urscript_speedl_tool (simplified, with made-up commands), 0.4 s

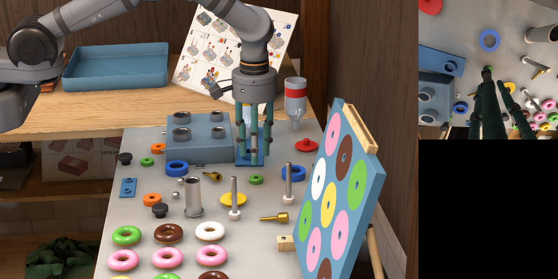R 73 689 1450, -2 100 0, 83 1 -55, 45. Camera 764, -2 41 91, 100 4 0

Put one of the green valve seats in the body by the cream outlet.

speedl(in_tool([0.003, 0.001, 0.044, 0.00, 0.00, 0.00]), a=5)
rq_move(166)
